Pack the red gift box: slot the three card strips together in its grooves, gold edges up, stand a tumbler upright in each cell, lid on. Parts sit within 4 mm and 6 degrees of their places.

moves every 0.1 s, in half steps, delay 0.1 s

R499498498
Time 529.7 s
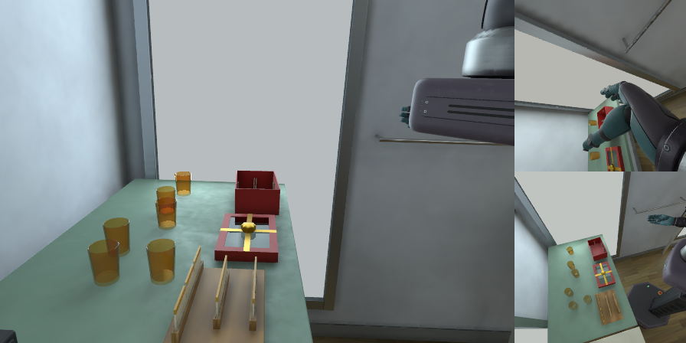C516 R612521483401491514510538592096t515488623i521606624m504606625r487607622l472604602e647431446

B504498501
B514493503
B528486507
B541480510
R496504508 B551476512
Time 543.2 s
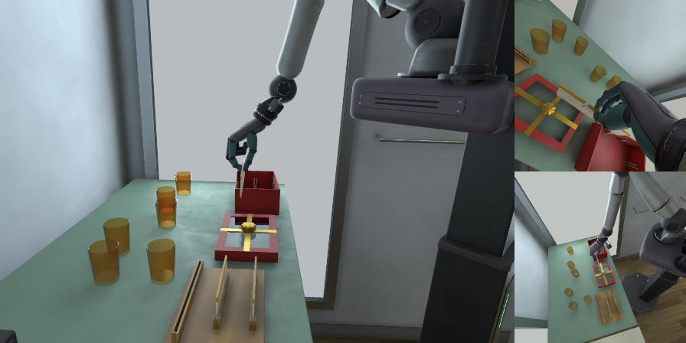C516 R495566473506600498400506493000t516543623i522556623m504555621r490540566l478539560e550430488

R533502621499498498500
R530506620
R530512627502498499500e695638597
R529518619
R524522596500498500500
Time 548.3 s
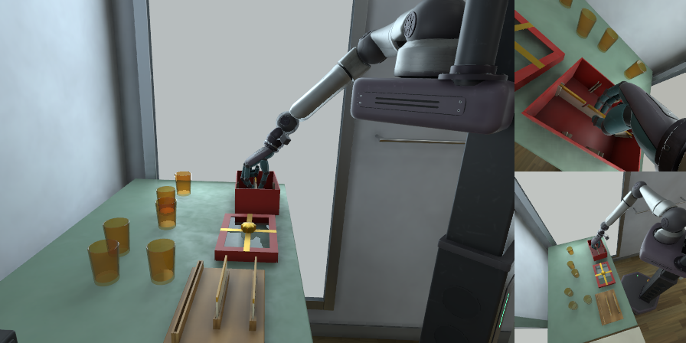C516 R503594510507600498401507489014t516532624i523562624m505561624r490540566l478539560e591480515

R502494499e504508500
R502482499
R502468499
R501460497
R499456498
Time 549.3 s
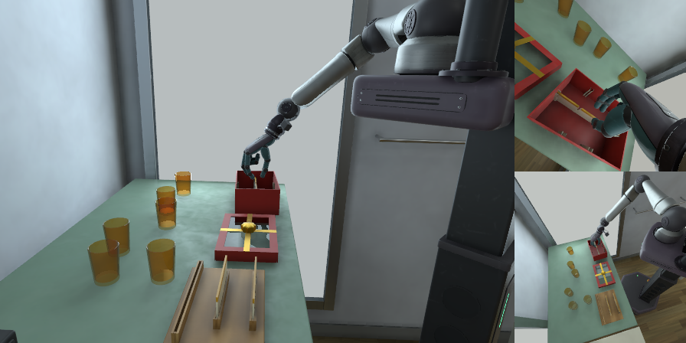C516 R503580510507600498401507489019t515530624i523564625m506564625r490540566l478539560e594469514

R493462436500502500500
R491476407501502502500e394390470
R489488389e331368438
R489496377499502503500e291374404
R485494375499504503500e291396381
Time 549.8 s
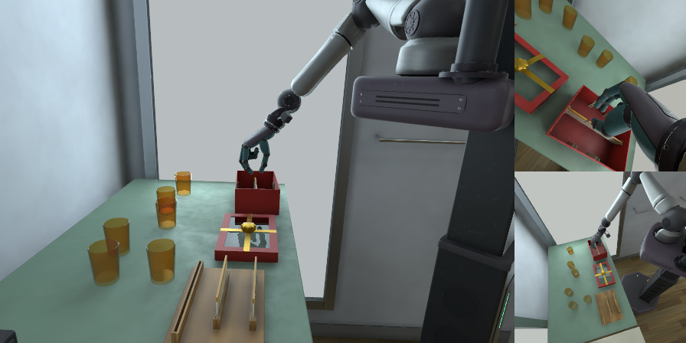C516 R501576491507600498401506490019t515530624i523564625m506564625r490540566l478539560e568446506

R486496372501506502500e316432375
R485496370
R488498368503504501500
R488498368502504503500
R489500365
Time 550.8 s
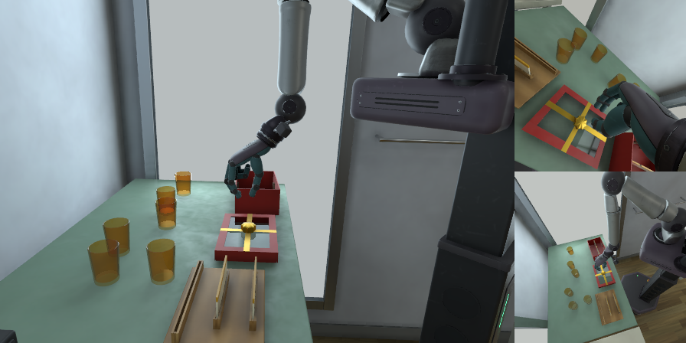C516 R495575437503600499400503496019t515530624i523564625m506564625r490540566l478539560e519436454

R489500365501504502500
R489500365501504502500
R489500365
R488500364501504502500
R489506365
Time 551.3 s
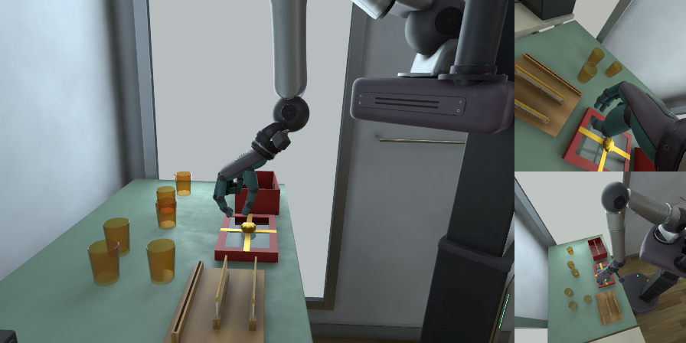C516 R491576406502600500400502499019t515530624i523564625m506564625r490540566l478539560e514437427

R489514365500504504500
R489526370
R489534373500504504500
R490538393501504502500
R493534417
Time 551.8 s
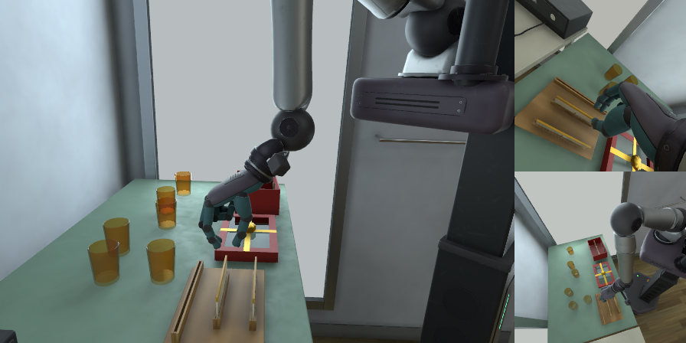C516 R488580381501600500400501501019t515530624i523564625m506564625r490540566l478539560e515444403

R497522450
hold
R502502492
hold
hold
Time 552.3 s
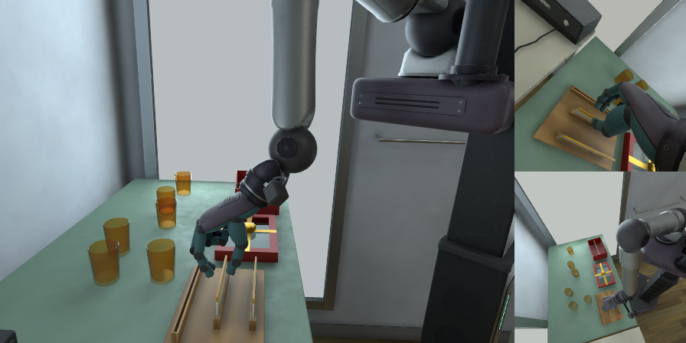C516 R488584372500600500400500502019t515530624i523564625m506564625r490540566l478539560e515448397

hold
hold
R502498503
R501498506
hold
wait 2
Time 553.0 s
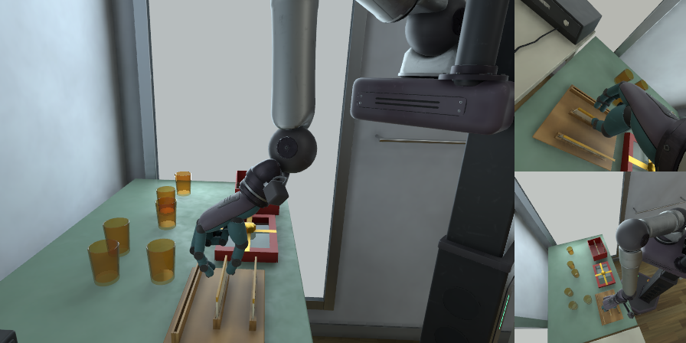C516 R487584372500600500400500502019t515530624i523564625m506564625r490540566l478539560e515447398

R504520502
R503538505
R503552505
R502548503
R503532501
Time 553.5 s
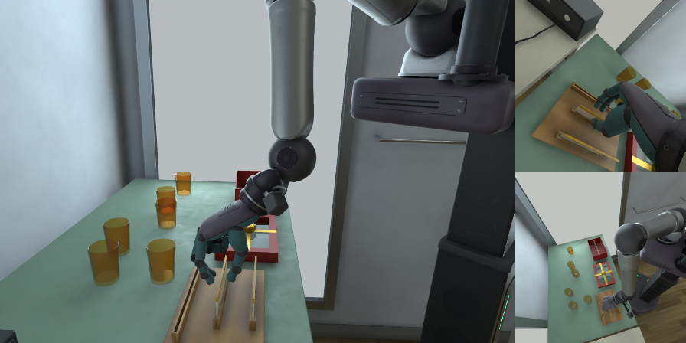C516 R488590373501600500400500502019t515530624i523564625m506564625r490540566l478539560e513454397

R503514501499500503500
hold
hold
hold
Rt500504501i498497500m499497500
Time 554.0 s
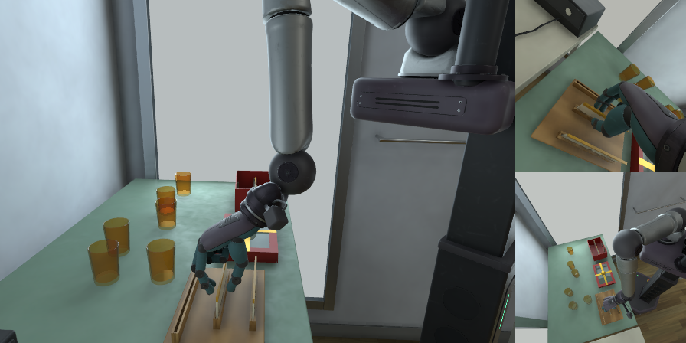C516 R488593373499600500400499502019t515530624i523564625m506564625r490540566l478539560e512457397

Rt500507500i498494498m499494497
Rt501508499i499494498m499494497
Rt501510498i499494498m499494497
Rt502510498i499494498m499494497
Rt501509498i499494498m499494497
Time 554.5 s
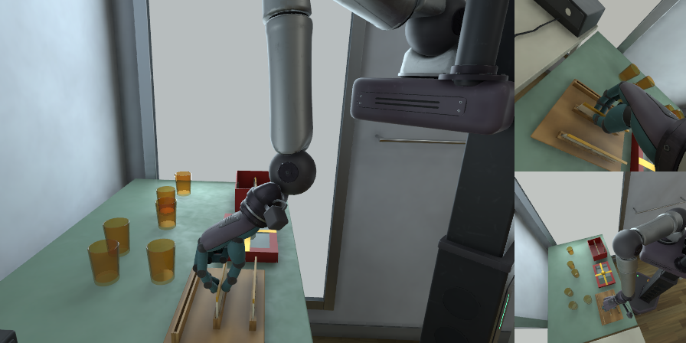C516 R488593373499600500400499502000t516540623i521556623m505556621r490540566l478539560e512457397

Rt501509498i500494498m500494497
Rt501511496m500494497
Rt501512496i500495498
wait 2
R500472500
R500442500500502500500
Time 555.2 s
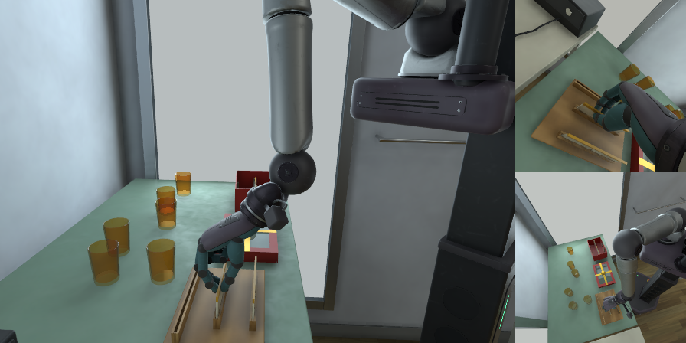C516 R488593373500600500400500502000t516541624i522555623m504555621r490540566l478539560e512456397

R500404500500510500500
R504382507499520498500
R506382529499530498500
R508398561499538498500
R509432598497542499500
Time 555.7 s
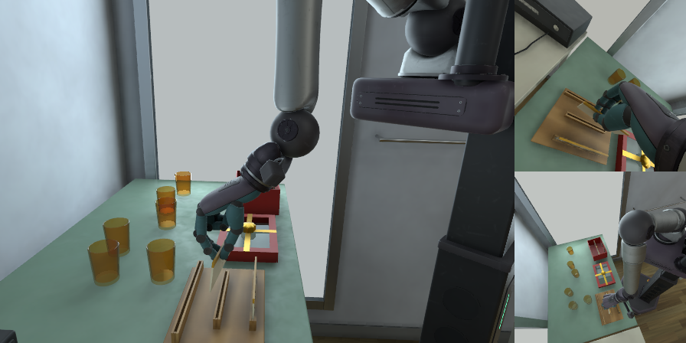C516 R488571377500600499402500517000t516541624i522555623m504554621r490540566l478539560e520435400

R509462624497542499500
R510484637497540499500
R509494643499538498500
R511498642499536498500
R511500642499536498500
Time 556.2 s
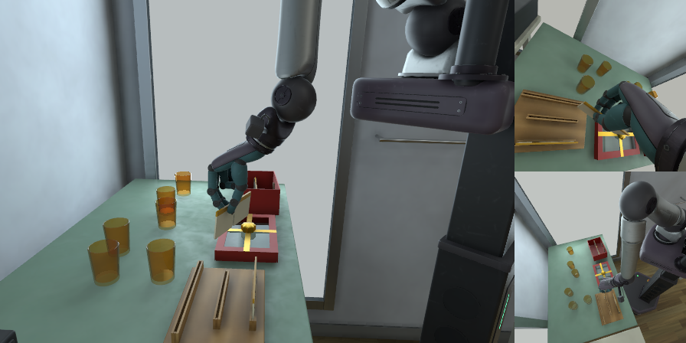C516 R489566402500600497410501543000t516541624i522555623m504554621r490540566l478539560e521428414

R511500642497536499500
R511500642499536498500
R514498642499536498500
R513498641500534500500
R513498641498536501500
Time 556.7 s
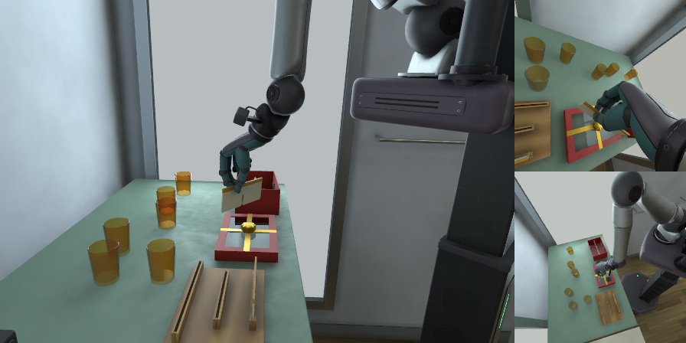C516 R491566435500600496426503567000t516541624i522555623m504554621r490540566l478539560e521427430

R511498642498536501500
R511498642499536498500
R511498642499534498500
R513498641499534498500
R513498641498536501500
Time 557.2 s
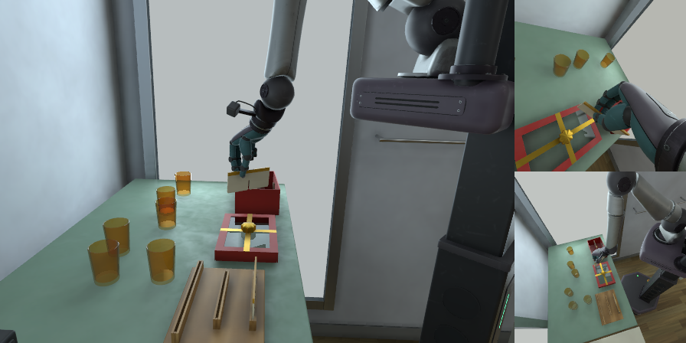C516 R493566462500600494444504582000t516541624i522555623m504554621r490540566l478539560e523426445

R513498641497536499500
R513498641497536499500
R513500641499536498500
R511504639500536500500
R512512636500536500500
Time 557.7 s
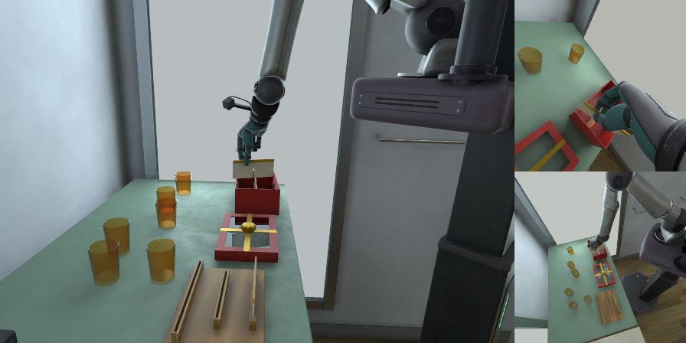C516 R495566492499600493467506594000t516541624i522555623m504554621r490540566l478539560e524429454

R512520632500534500500e461560498
R511522611500528500500e461562494
R504520582500522500500e474550507
R504512547e490528514
R504506521e497512511
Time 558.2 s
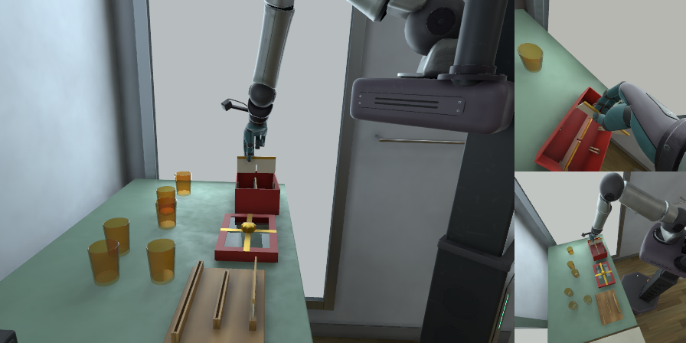C516 R496570516497600492488507599000t516541624i522555623m504554621r490540566l478539560e518439455

Re499508506
hold
hold
hold
hold
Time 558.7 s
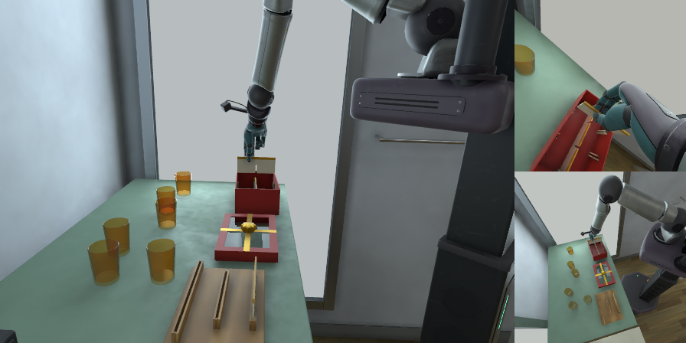C516 R496571518497600493490507599000t516541624i522555623m504554621r490540566l478539560e518440455

R506498499
R508498497
hold
hold
R504500500
hold
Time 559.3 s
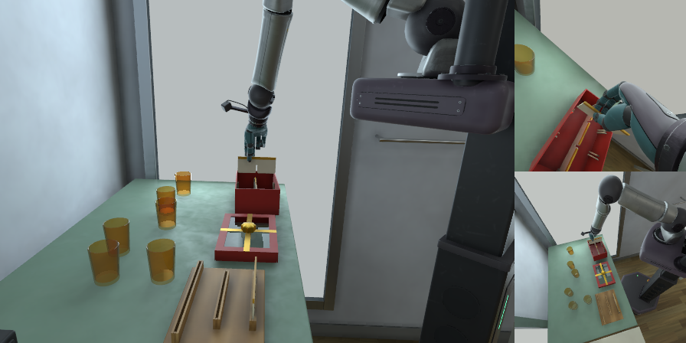C516 R497571517497600493490507599000t516541624i522555623m504554621r490540566l478539560e518440455

hold
R503502501493498500500
R502502503488494500500
R503508505e521496546
R503514505494496501500e501512516
R502522499e485524495
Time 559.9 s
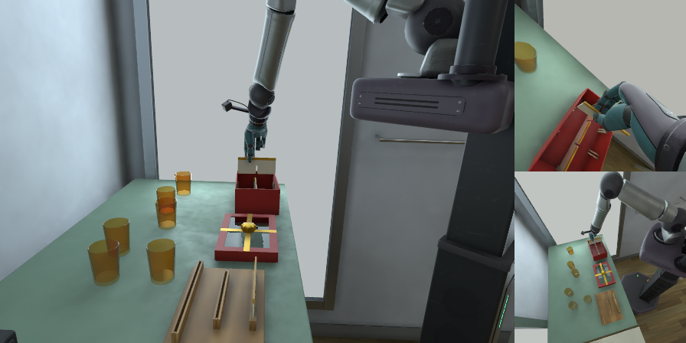C516 R497572518498599488488512598000t516541624i522555623m504554621r490540566l478539560e521439461

R502526499e481530493
R503530498e483532496
R503532501e485532502
R504532500e491532513
R503530501e498524520
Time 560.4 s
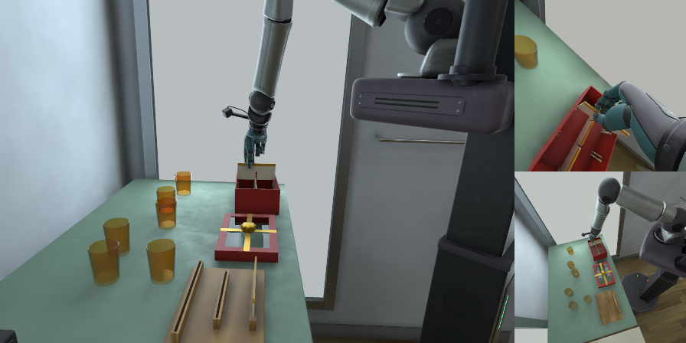C516 R496579518498599487487513598000t516541624i522555623m504554621r490540566l478539560e518445461

R504530500
R503530501
R504536500
R503542498
R503544501
